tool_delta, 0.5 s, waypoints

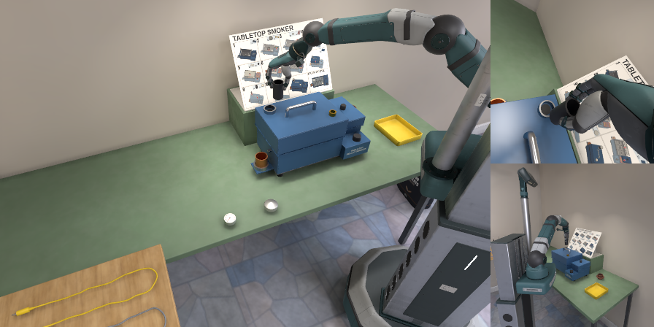R 104 631 1078, 1 100 0, -86 1 51, 31, tips 15 23 124, 24 70 126, 7 70 125. Base. Camera 960, -2 69 72, 100 3 0

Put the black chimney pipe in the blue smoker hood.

R520523537499500497486t503531490i498483495m499486495 B500500500
